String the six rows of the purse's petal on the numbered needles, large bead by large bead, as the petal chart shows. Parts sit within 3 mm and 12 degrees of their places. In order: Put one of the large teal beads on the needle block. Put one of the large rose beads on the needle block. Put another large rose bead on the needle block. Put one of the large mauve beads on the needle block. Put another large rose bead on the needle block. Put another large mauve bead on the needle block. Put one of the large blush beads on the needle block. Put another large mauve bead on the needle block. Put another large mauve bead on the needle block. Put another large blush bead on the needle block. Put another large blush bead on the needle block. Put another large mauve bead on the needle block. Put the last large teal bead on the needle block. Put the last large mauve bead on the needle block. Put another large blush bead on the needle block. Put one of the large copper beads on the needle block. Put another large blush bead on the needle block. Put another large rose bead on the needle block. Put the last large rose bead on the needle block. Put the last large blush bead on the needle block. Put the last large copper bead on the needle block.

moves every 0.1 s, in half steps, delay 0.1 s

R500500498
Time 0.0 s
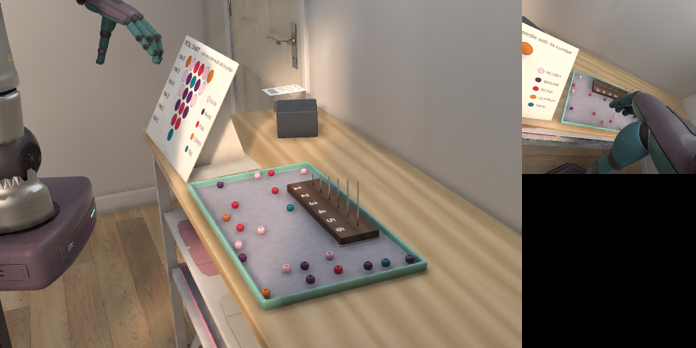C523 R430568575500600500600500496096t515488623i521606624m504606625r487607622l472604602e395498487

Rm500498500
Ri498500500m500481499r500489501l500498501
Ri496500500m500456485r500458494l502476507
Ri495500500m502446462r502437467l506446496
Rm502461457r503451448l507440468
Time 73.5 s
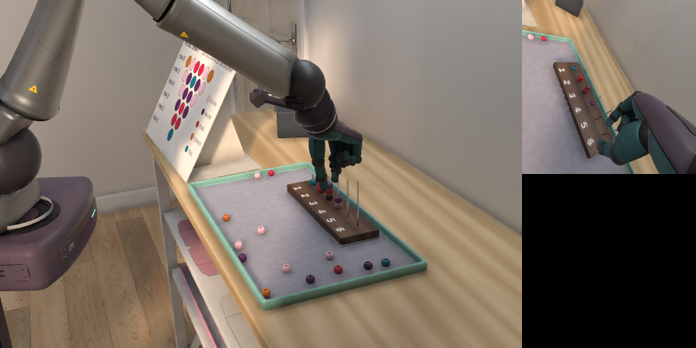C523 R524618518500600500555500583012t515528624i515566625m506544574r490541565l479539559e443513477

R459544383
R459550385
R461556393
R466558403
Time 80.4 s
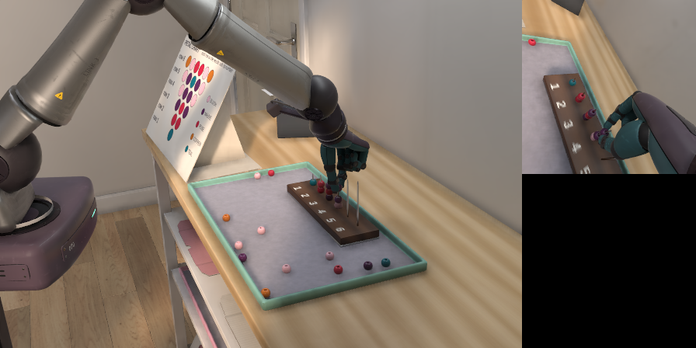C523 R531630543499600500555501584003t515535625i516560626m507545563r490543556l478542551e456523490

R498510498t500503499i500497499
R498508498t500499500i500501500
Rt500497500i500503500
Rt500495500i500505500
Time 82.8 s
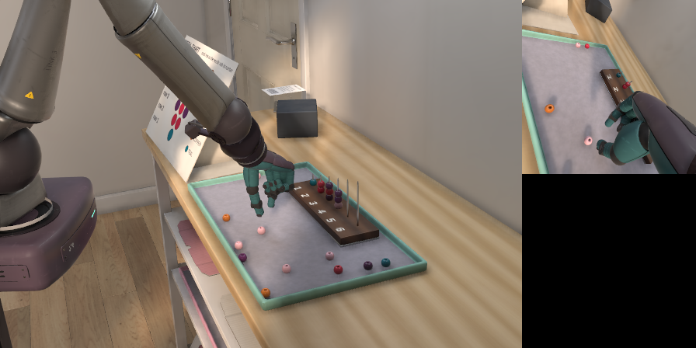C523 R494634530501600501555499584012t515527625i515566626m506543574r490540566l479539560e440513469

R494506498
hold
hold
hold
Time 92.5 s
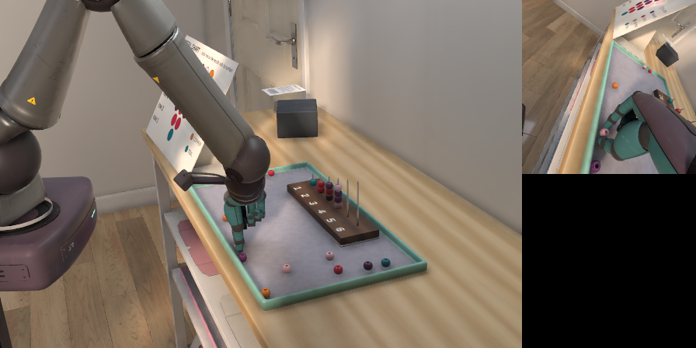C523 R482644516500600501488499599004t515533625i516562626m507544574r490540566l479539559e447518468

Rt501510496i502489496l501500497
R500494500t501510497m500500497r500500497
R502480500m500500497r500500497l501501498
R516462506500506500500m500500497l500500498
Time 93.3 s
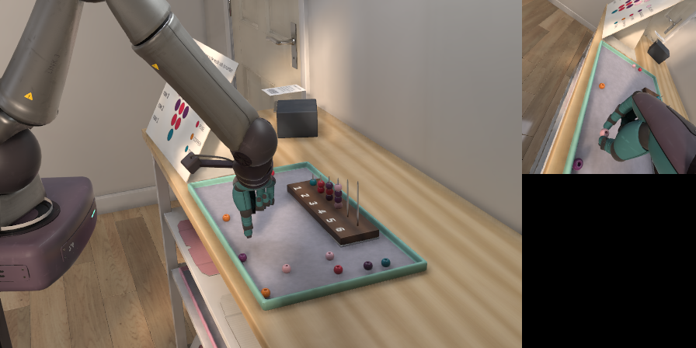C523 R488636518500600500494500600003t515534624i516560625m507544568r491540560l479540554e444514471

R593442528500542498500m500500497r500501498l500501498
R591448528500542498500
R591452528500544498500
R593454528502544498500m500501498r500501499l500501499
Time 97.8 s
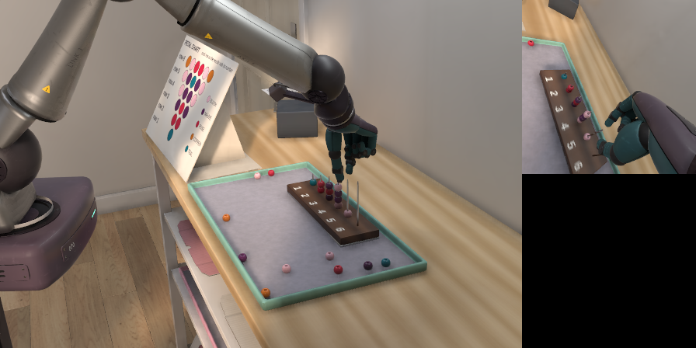C523 R533616530500600501554499584012t515528624i516566625m506543571r490541563l479539558e449517487

R507520376m500500502r500500502l500500501
R515550378m500500502
R519568384r500499501
R520582398r500499501
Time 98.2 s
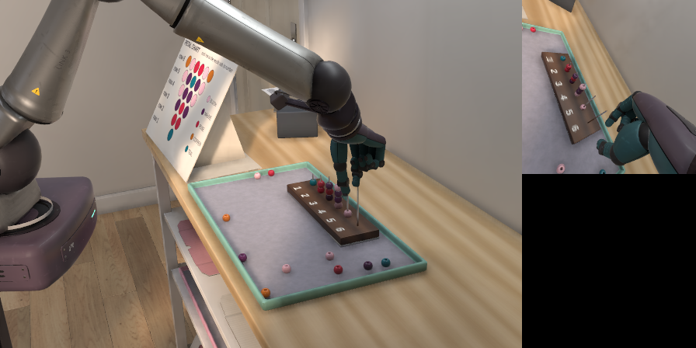C523 R534617510500600501555499584012t515528624i515566625m506543573r490541565l478539559e449517478

R518588414
R513578440e541548467
R507560464
R502534484
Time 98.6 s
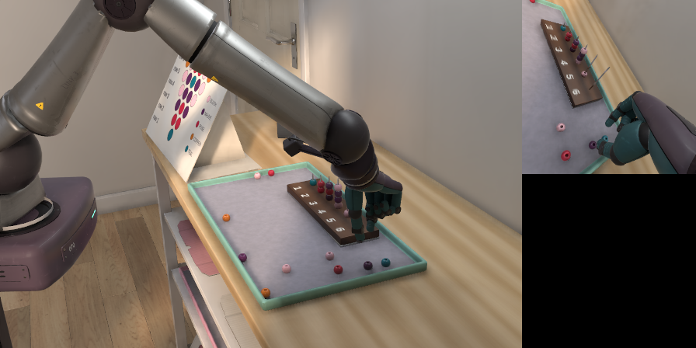C523 R538632494500600501555499584012t515528624i515566625m506543574r490540566l479539559e456526469

hold
R498502498
hold
hold
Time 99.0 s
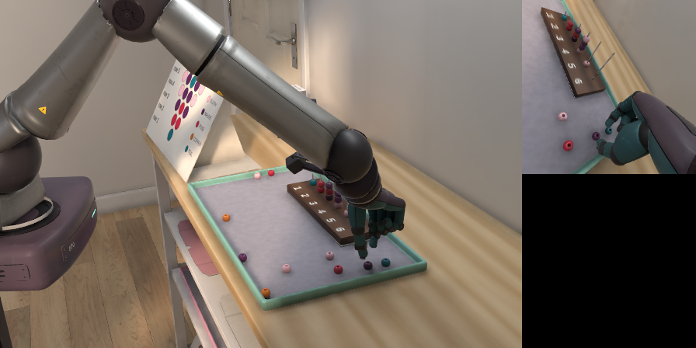C523 R538636492500600501555499584012t515528624i515566625m506543574r490540566l479539559e458528468

R498514502
R500530502498500500500
R500538502
R500534500
R498524500
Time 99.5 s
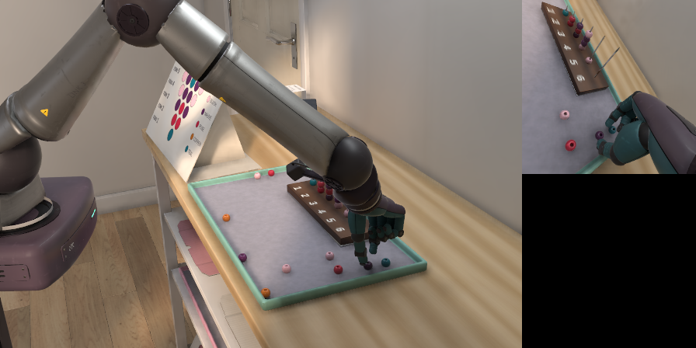C523 R539640492500600500555500584012t515528624i515566625m506543574r490540566l479539559e460530468

R496518500
hold
hold
hold
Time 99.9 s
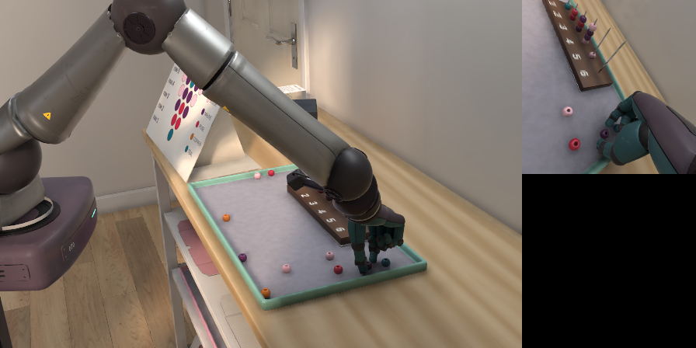C523 R539644493500600500555500584012t515528624i515566625m506543574r490540566l479539559e462532467

Rt500503500i501498500
Rt500507499i501493499m500500498r500500498l500500498
R498498498t500509498i501491498m500500497r500500497l501500497
R498486498t501508498i501492498m500500497r500500497
R498468502m500500497r500500497l501501498
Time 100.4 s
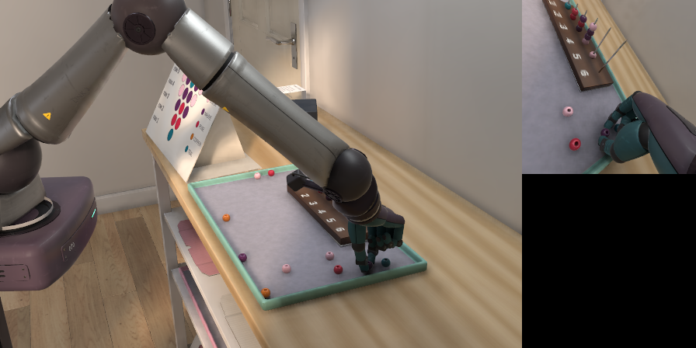C523 R538644493500600500555500584003t515534623i516561624m507543571r490540564l479539557e462532467

R494438514t500505499m500500497r500500497l500500498
R491414528t500506499m500500497r500500497l500500498
R485400548i501495499m500500497r500500497l500500498
R482400568t500506498m500500497r500501497l500501498
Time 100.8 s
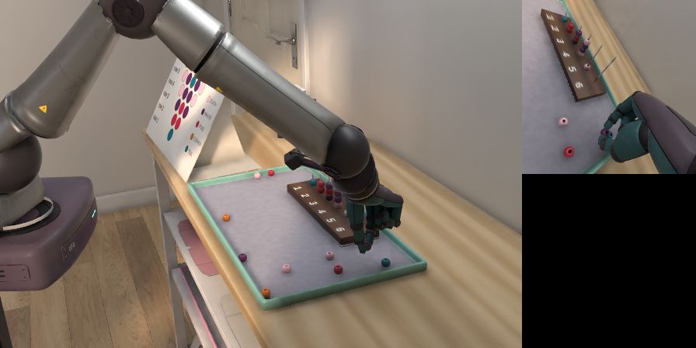C523 R538633495500600500555500584002t516534624i516560624m507543568r490540560l479540554e458527469

R480410586t500506498i500493498m500500497l500501498
R478420599m500500497r500501498l500501498
R479436609i501493498m500501498r500501498
R483450612
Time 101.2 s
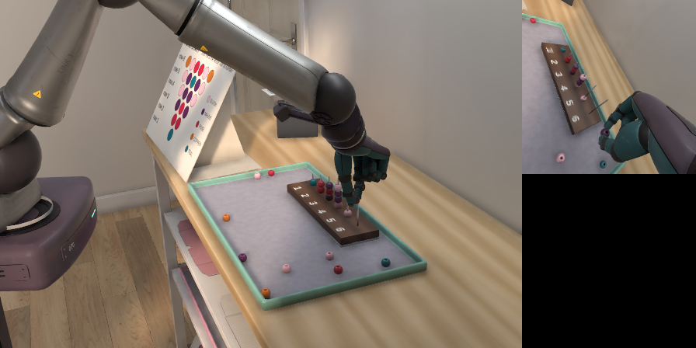C523 R534618510500600500555500584002t515535623i516560624m507544564r490541557l478541552e450518477

R493476614e495494558
R503498606m500501499r499502499l500501499e511508554
R512518578e523518539
R515524546e527522523
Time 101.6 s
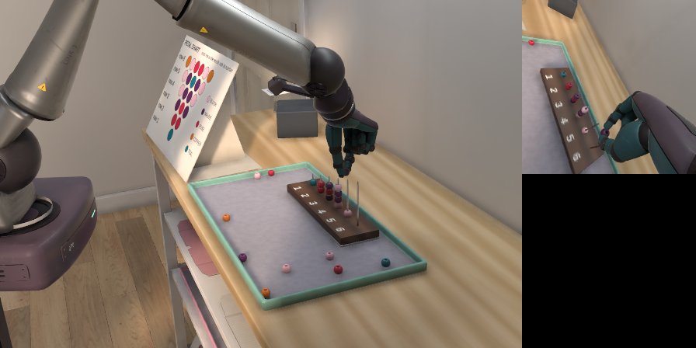C523 R533615529500600499555501584003t515535623i516560624m507545563r490543556l478542551e448516487

R510518516502500500500
R504508504
hold
hold
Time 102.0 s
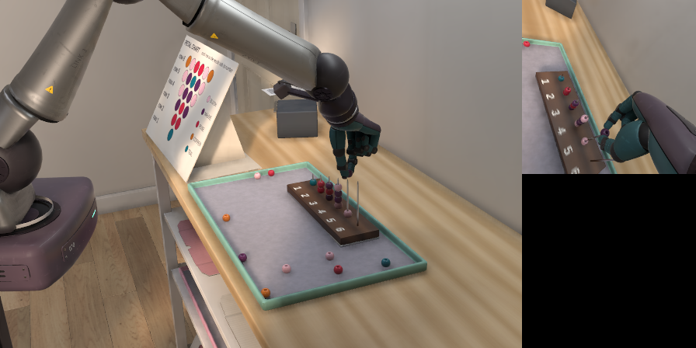C523 R535618533500600500555500584003t515535623i516560624m507545562r490543556l478542551e451518489

R498500498
R496502496
R494504496
R494508496
R496510498
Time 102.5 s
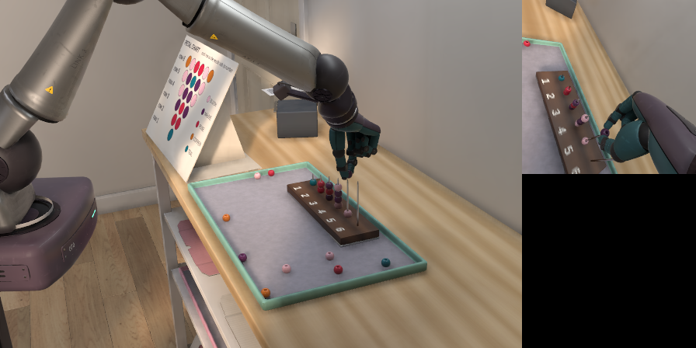C523 R535618533500600500555500584003t515535623i516560624m507545562r490543556l478542551e451518489

R498512498
R498512498
R498508498
hold
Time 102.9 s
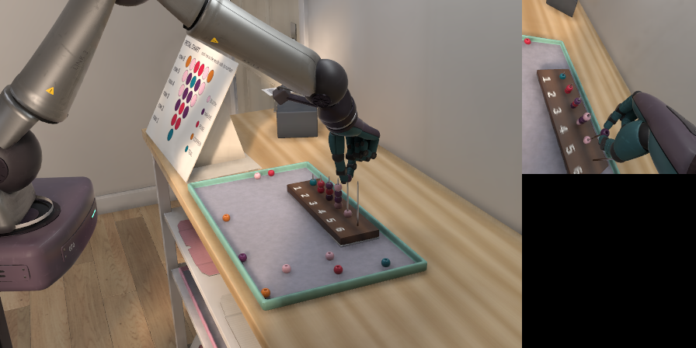C523 R535620533500600500555500584003t515535623i516560624m507545562r490543556l478542551e452519489

hold
hold
R498512498
R498528498
R498548498
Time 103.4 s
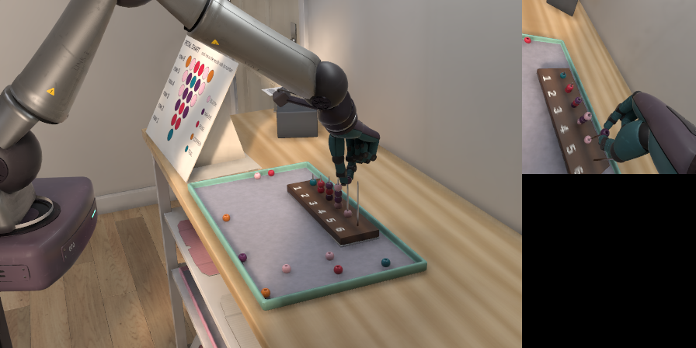C523 R535622533500600500555500584003t515535623i516560624m507545562r490543556l478542551e452520489

R498558498
R496558498
R496546498t501505499i501495499
R498530498t500502500i500498500
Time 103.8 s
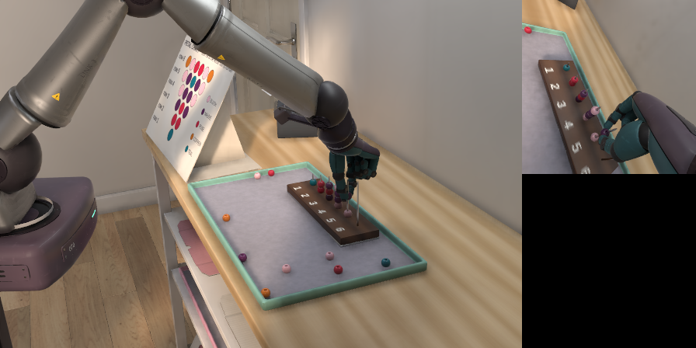C523 R535631533500600500555500584003t515535623i516560624m507545562r490543556l478542551e457524487

R498518498t500499500i500501500
Rt500497500i500503500
R498496498
R498482498i500501500
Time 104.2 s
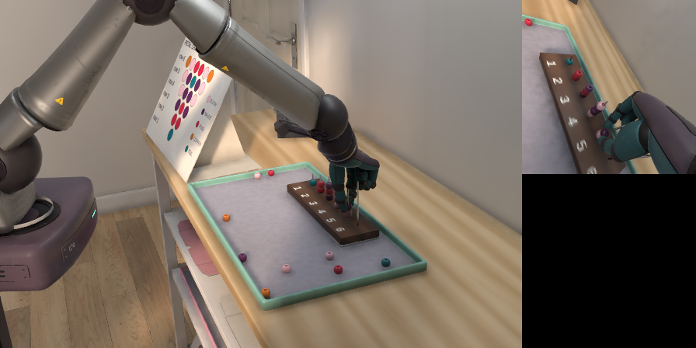C523 R535635533500600500555500584006t515533624i516562625m507545562r490543556l478542551e459526486

R498466498i500499500
R498436500
R498410496
R502396482t500498500i500501500m500499505r500498504l501498503
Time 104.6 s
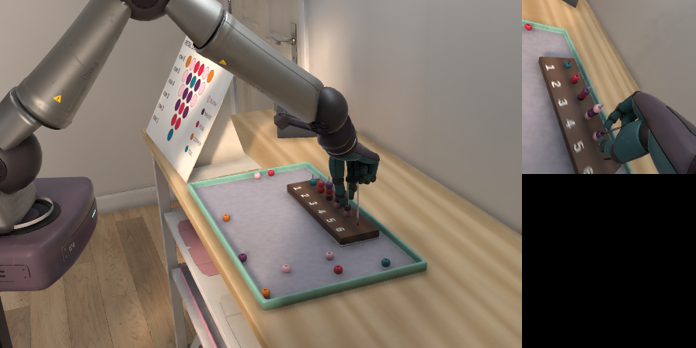C523 R535630533500600500555500584007t515531624i516562625m507545562r490543556l478542551e456523487

R507400464t500497500i499503500m500499504r500499504l501497505e460464505
R516432432m500499507r500498507l501498506
R526470405m500500503r500500504
R529510387r500500503l500500504
